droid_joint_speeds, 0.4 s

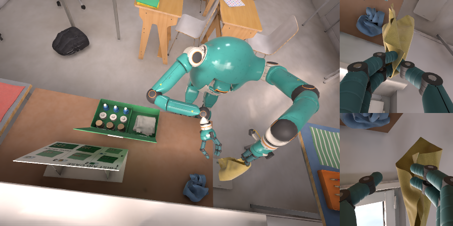R joints 69 51 -46 125 16 -64 -33, 586 -45 206, 81 40 -42, -45 89 -1, 42, tips 0 -30 145, 12 29 147, -12 29 146. L joints 146 34 -98 53 -70 91 157, 635 38 395, 25 10 -96, -35 94 1, 0, tips 0 4 147, 12 -6 147, -12 -5 148. Torso joints 392. Base. Camera 799 -416 1028, -45 11 -89, -12 98 18

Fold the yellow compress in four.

[0.03, -0.11, -0.05, -0.25, -0.04, 0.14, -0.04, 0.67, 0.000, 0.000, 0.000, 0.000, 0.000, 0.000, 0.000, 0.000, 0.000, 0.00, 0.00, 0.00, 0.00, 0.00, 0.00, 0.00, 1.00, 0.000, 0.000, 0.000, 0.000, 0.000, 0.000, 0.000, 0.000, 0.000, 0.000, 0.000, 0.000, 0.000]
